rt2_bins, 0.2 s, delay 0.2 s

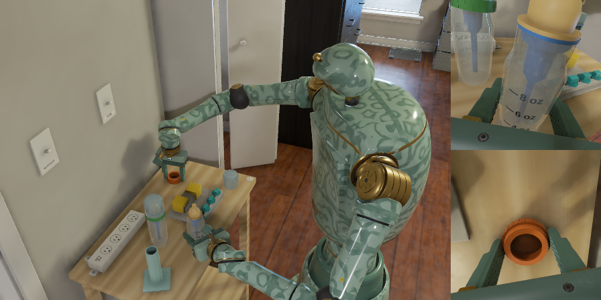R 612 -298 16, 1 -2 -100, 93 -38 2, 58. L 548 36 57, 46 -85 -25, -88 -47 0, 56. Base. Camera 534 994 1066, -8 -80 -59, -99 11 -3

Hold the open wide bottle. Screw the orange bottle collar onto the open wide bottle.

0 128 128 134 128 128 131 129 128 128 128 128 128 128 133 128 128 128
